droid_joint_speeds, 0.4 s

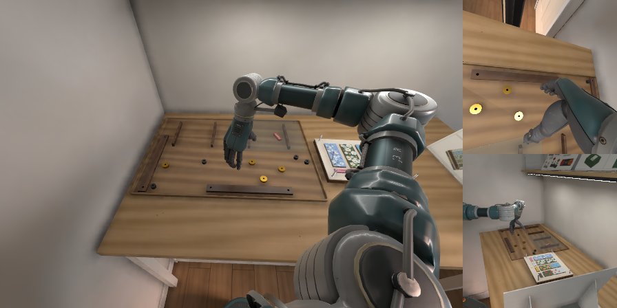R joints 96 77 -99 102 105 -86 -83, 433 -364 108, 11 -37 -92, -27 88 -38, 96, tips 15 -12 123, 21 106 124, 4 106 126, -13 107 122, -27 101 104. Torso joints 638. Base. Head -38 46. Camera 116 -55 560, 55 -42 -72, -61 -79 0

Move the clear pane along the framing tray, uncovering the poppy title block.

[-0.03, 0.18, 0.05, -0.08, -0.26, -0.18, -0.88, 0.25, 0.000, 0.047, 0.003, 0.000, -0.034, 0.002, 0.000, -0.034, 0.000, 0.000, -0.033, 0.000, 0.001, -0.042, 0.019, 0.000, 0.000, 0.001, 0.000, 0.00, 0.00]
